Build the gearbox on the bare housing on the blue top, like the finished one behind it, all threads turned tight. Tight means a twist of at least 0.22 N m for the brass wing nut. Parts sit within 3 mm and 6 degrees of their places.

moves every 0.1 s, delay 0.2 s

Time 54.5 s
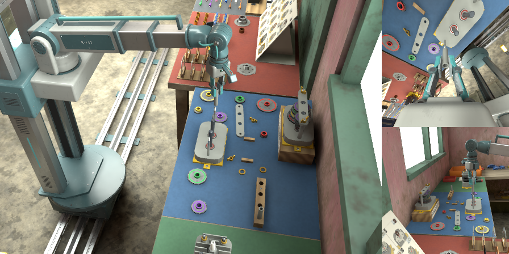C545 R520729524500600500413500451014e497676532

hold
hold
R500504500501500501500
R500508500502500502500
R500511500
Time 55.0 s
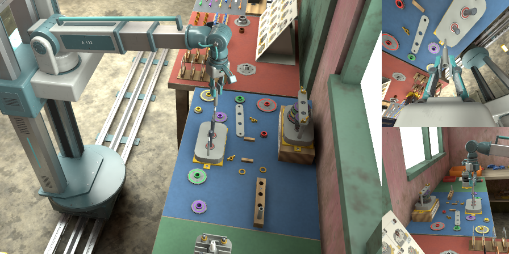C545 R520730525500600500413500451014e496678533

R500510500
R500511500
R500512500
R500513500
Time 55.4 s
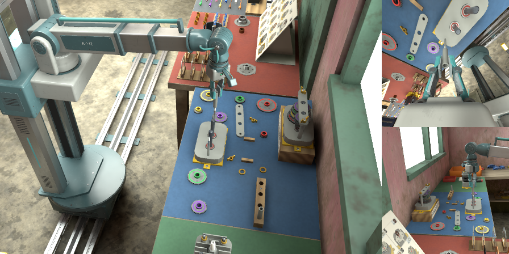C545 R520733525498600502413499451014e497680532

R500513500
R500513500
R500514500
R500520500
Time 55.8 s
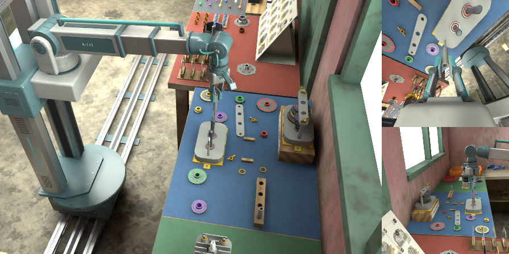C545 R520737525498600502413499451014e497684532

R500526500
R500531500
R500532500
R500533500
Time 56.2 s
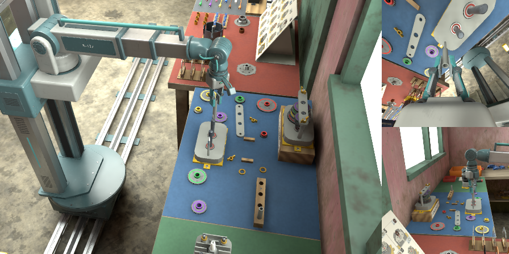C545 R520743525498600502413499451014e497689532

R500531500
R500524500
R500515500
hold
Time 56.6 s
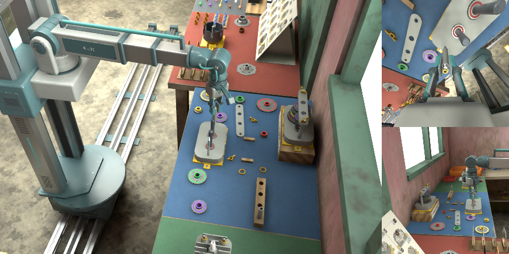C545 R520754525498600502413499451014e497698532

hold
hold
R500500500
hold
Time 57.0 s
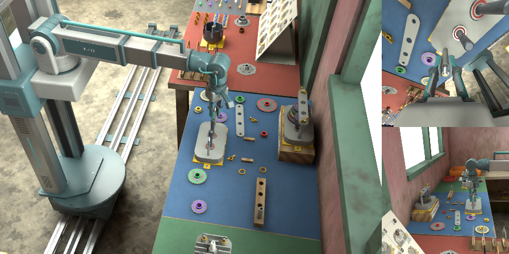C545 R520757525498600502413500451014e497701532

hold
hold
R500501500500500500511
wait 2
R500499499
R500488500
R500476499
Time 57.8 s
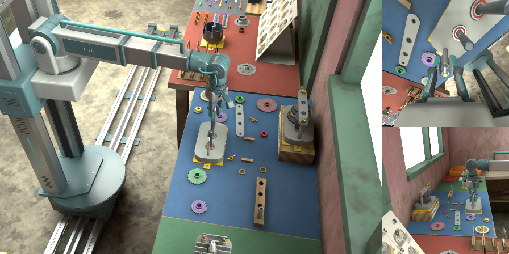C545 R520758525498600502413500451023e497701533

R501463498
R502458494
R506461481
R511470466
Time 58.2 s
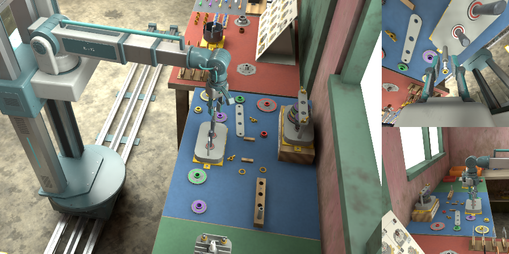C545 R520751525498600502413500451025e497696532

R516482449
R520491438500500500506
R521497433
R522501431499500500500
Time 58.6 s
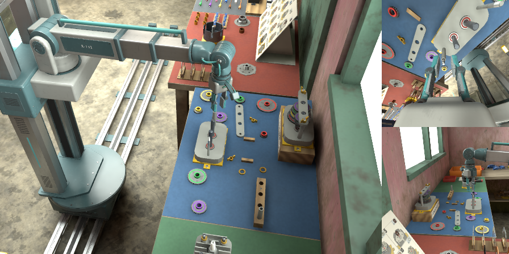C545 R522740516498600502413500451025e500686524

R522503430
R522504430
R522504430499500499500
R522504431
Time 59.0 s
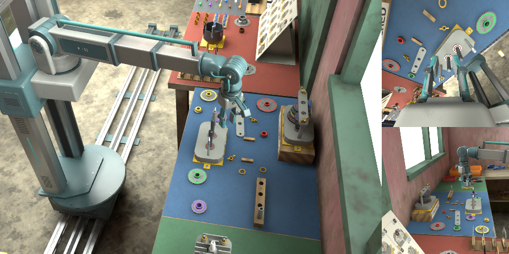C545 R529740493498600502413499451031e508686504

R521504431
R522505431
R522505431
R522505430
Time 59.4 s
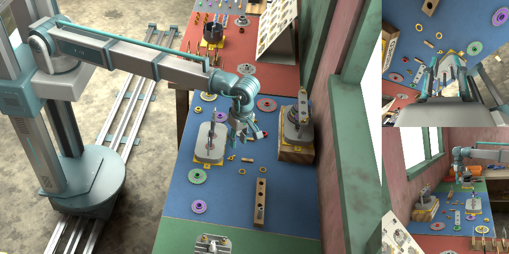C545 R536741470499600501413500451031e516687483

R522506431499500499500
R521508431
R521512433
R519516437
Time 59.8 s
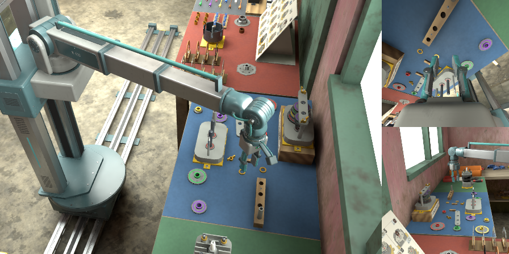C545 R543743447499600501413500451031e523688461

R516520450
R511522464
R507519480
R503513490
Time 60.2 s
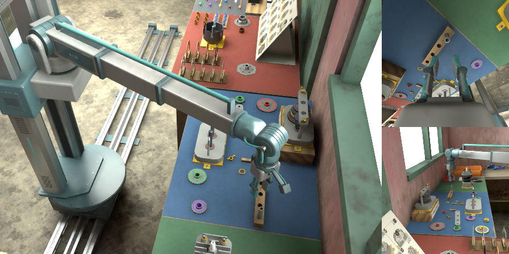C545 R549748426500600501413500451031e530692442

R501508497
hold
R500501500
R500500500
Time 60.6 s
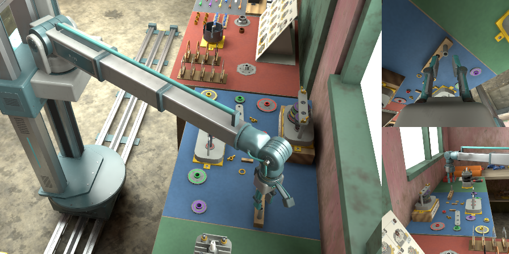C545 R551753421500600501413500451031e532697437

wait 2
R500509500
R500517500
R500525500
R500525500
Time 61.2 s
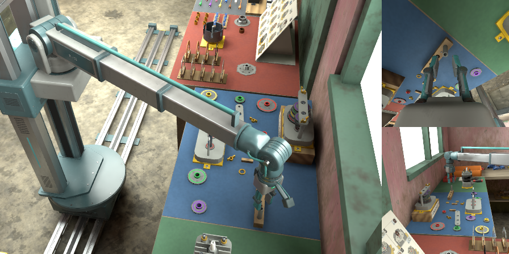C545 R551753421500600500413500451031e532697437

R500521500
R500517500
R500512500
R500508500500500500469
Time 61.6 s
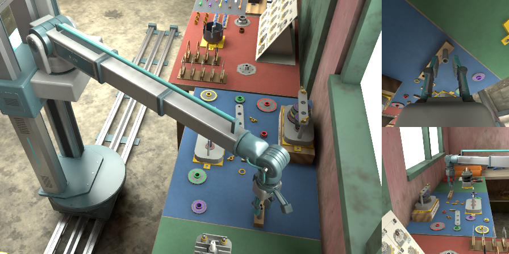C545 R551761421500600500413500451031e532704437

hold
R500502500
hold
hold
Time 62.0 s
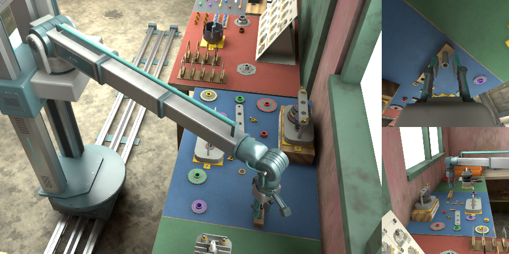C545 R551765421500600500413500451029e532707437

hold
hold
hold
R500488500
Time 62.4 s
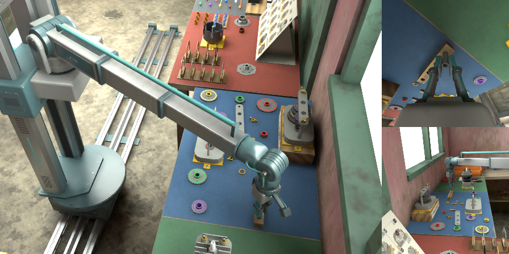C545 R551765421500600500413500451014e532707437

R499476501
R496461507
R491453515
R483453528
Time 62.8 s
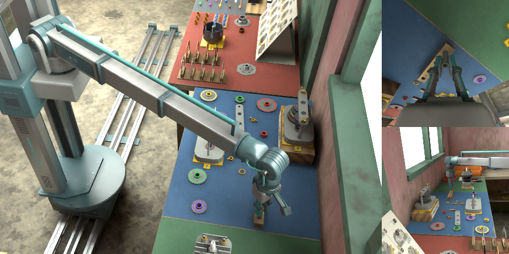C545 R551762421500600500413500451014e532705437

R475456540
R469463549
R466469554
R465474557
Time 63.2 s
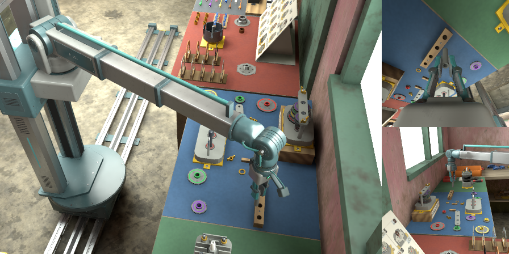C545 R546747429500600500413500451014e527691444

R465476558
R464478558
R464479558
R464480558
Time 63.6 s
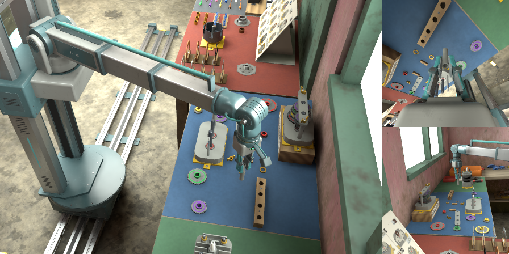C545 R535737447500600500413500451014e516683462

R463481558
R464484558
R465488556
R471496547
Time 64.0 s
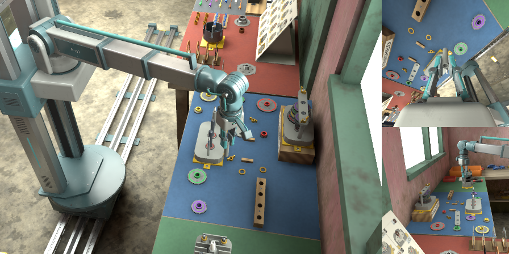C545 R524730466500600500413500451014e503677481

R478502536
R487506522
R493507511
R498505504500500500500
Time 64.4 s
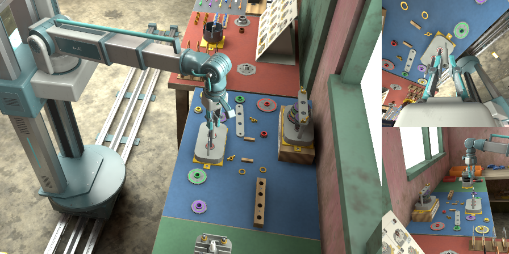C545 R514728483500600500413500451014e493676496

R499503501
hold
hold
R500500500
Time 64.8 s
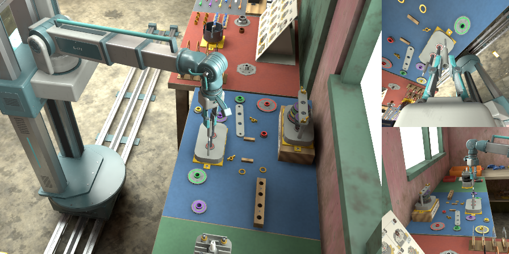C545 R512730486500600500413500451014e491677499

hold
R501502500
R501506500501500501500
R501510500502500502500
R500511500
R500511500
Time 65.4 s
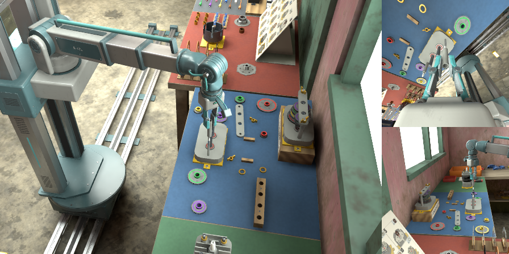C545 R512731486500600501413500451014e491678499

R500512500
R500513500
R500513500
R500513500
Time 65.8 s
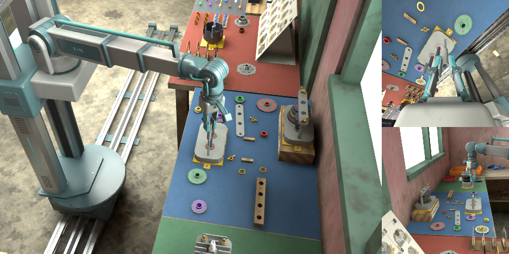C545 R512735486498600502413499451014e492681498

R500513500
R500517500
R500523500
R500528500
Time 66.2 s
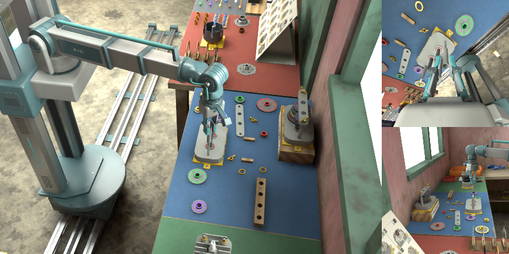C545 R512739486498600502413499451014e492685498

R500532500
R500533500
R500533500
R500528500
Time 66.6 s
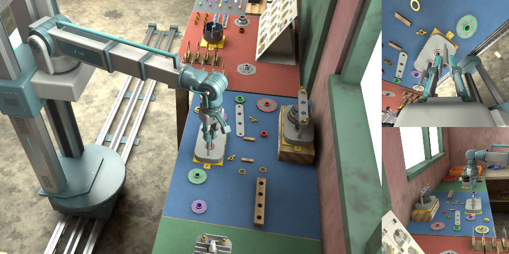C545 R512749486498600502413499451014e492692498

R500519500
R500510500
hold
hold
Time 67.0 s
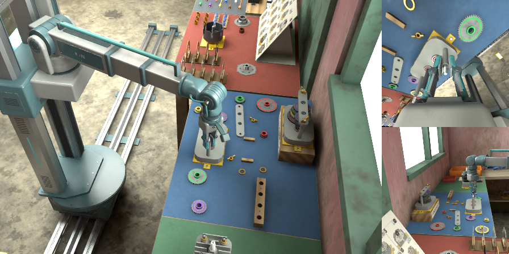C545 R512757486498600502413499451014e492700498

R500501500500500500511
hold
hold
R500498500
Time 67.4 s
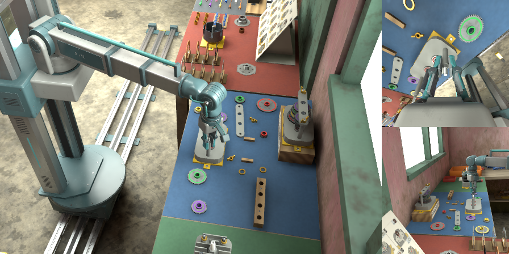C545 R512757486498600502413499451015e492701498

R500489500
R500477500
R501465501
R502459504
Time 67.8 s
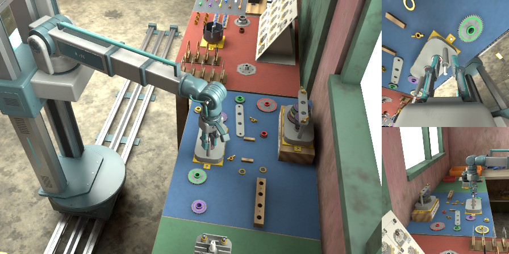C545 R512756486498600502413499451025e492700498

R511464513
R520474524
R532488537
R539499545500500500514
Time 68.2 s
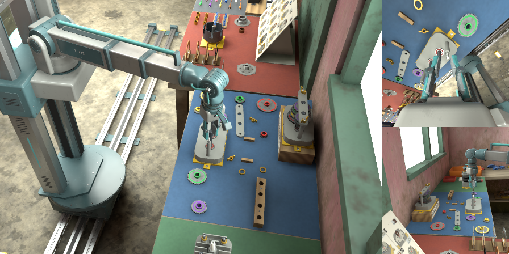C545 R514744488499600502413500451025e493690499

R543506551
R545511553
R545513553
R545515553500500499500
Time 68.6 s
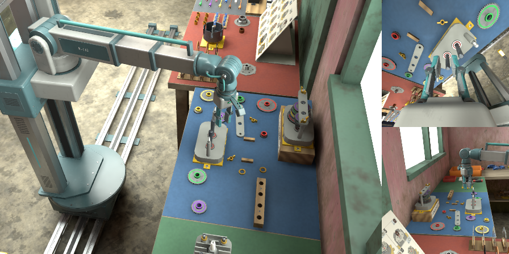C545 R527743502498600501413499451028e504688510

R545515553
R545515553
R544515553
R544515552
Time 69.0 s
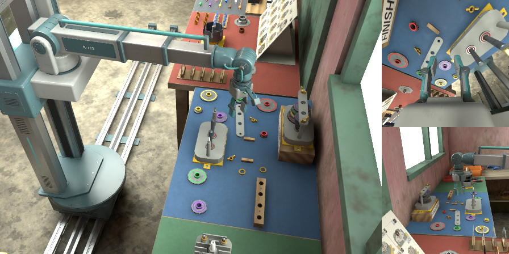C545 R542748520499600501413499451039e517692525

R544515552499500499500
R545515552
R544517553
R544520552
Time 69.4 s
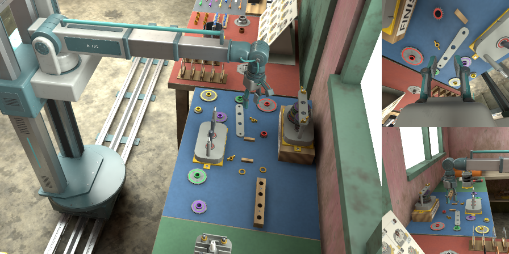C545 R557753537499600500413499451039e531696540

R542523549
R538526545
R529527535
R520526525
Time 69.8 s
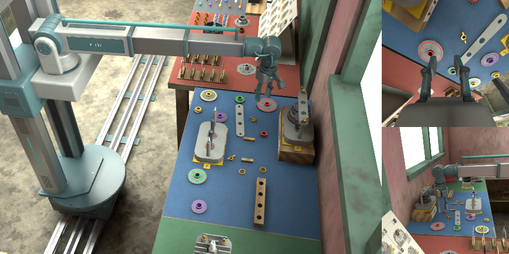C545 R571759553499600500413499451039e545702555

R511520513
R506514507
hold
hold
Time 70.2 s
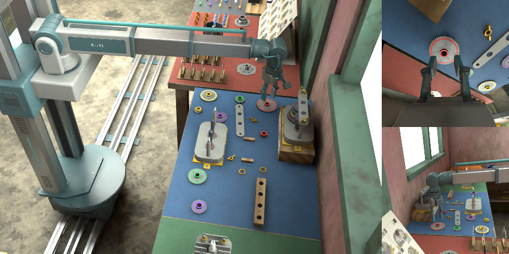C545 R578767561499600500413499451039e553709563

hold
hold
R499506499
R499513500
R499518500
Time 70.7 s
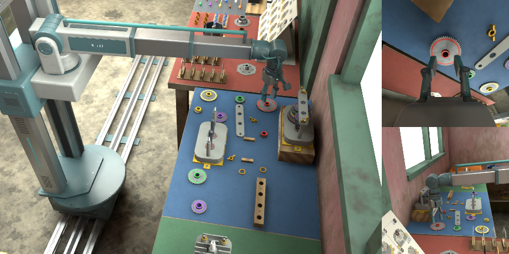C545 R579769562500600500413500451039e554711563

R500518500
R500515500
R500511500
R500507500
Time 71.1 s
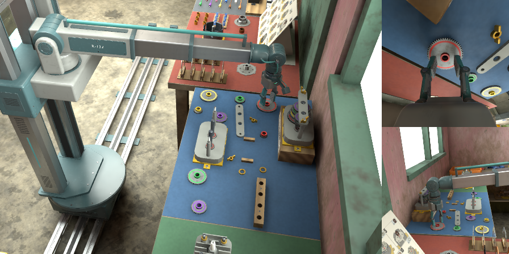C545 R578774561500600500413500451039e554715563

R500504500500500500471
hold
hold
hold
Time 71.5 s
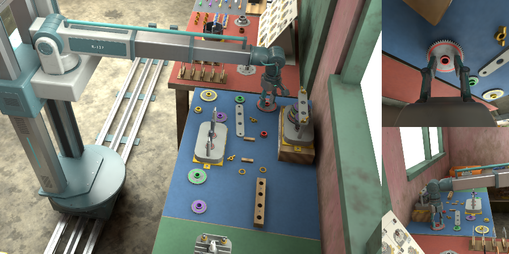C545 R578776561500600500413500451038e554718563

hold
hold
hold
R499489499
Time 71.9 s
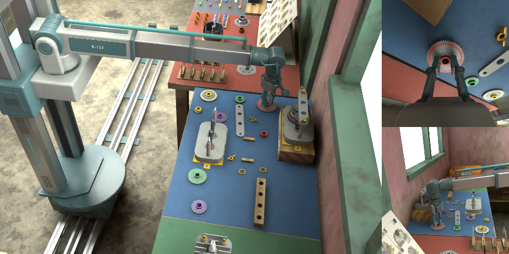C545 R579777561500600500413500451022e554718563

R497477497
R490461491
R481451484
R470449476
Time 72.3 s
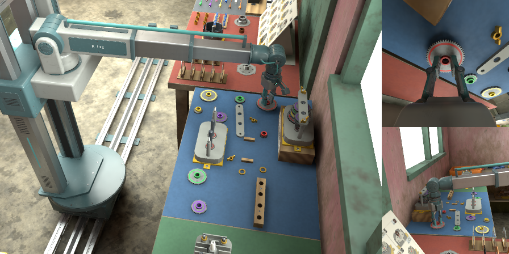C545 R578773561500600500413500451022e554716563

R463453469
R457460464
R454466461
R452470460
